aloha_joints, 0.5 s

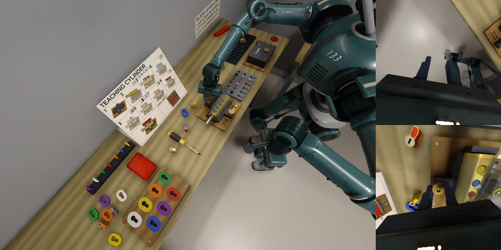R joints 101 -3 -129 62 -58 62 156, 534 12 54, 1 1 -100, -97 23 0, 27. L joints 106 84 -89 119 -80 104 -143, 346 378 222, 0 0 -100, 0 -100 0, 36. Torso joints 386. Base. Camera 556 572 823, 9 -46 -88, -100 -7 -7
[1.852, 1.462, -1.557, 2.083, -1.402, 1.812, -2.497, 0.33, 1.769, -0.055, -2.250, 1.074, -1.014, 1.089, 2.723, 0.24, 0.386, 0.000, 0.000, 0.000]

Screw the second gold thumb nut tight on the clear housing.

[1.852, 1.462, -1.557, 2.083, -1.402, 1.812, -2.497, 0.33, 1.768, -0.055, -2.250, 1.076, -1.017, 1.088, 2.718, 0.38, 0.386, 0.000, 0.000, 0.000]
